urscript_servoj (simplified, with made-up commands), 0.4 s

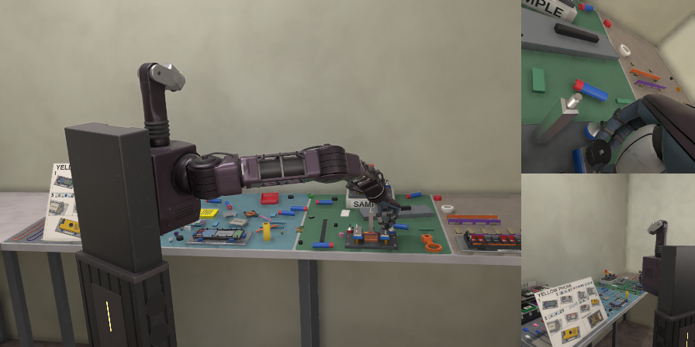R joints 97 50 -124 69 75 -37 50, 626 -367 56, 0 0 -100, 96 -28 0, 16, tips 9 25 104, 21 54 105, 5 53 105, -9 35 47, -18 35 43. Torso joints 612. Base. Camera -807 -1115 669, 72 64 -26, 65 -76 -5
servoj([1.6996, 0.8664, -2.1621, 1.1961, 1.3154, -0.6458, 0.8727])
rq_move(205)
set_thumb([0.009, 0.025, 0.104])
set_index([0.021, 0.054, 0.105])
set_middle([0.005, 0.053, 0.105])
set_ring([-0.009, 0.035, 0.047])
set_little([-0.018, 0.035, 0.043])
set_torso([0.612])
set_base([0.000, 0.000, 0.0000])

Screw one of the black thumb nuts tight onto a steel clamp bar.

servoj([1.7037, 0.8540, -2.1677, 1.2052, 1.2640, -0.6872, 0.9890])
rq_move(255)
set_thumb([0.019, 0.041, 0.099])
set_index([0.019, 0.045, 0.102])
set_middle([0.005, 0.048, 0.102])
